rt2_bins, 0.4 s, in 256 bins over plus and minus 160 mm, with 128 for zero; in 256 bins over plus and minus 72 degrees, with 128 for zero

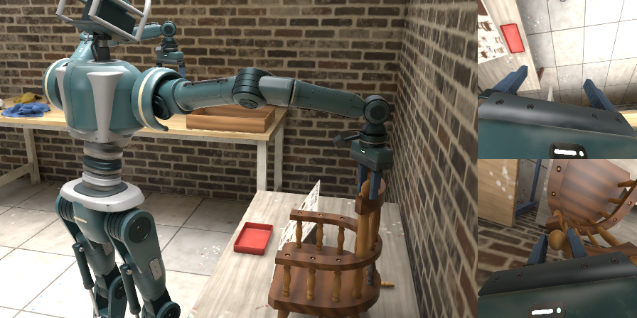R 153 -806 522, -1 0 -100, 59 81 0, 40. L 501 165 667, 0 0 -100, 0 100 0, 110. Base. Camera -906 -1137 965, 78 53 -32, 56 -83 0

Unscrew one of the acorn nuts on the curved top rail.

0 128 128 128 128 128 128 255 128 128 128 128 128 128 0 128 128 128
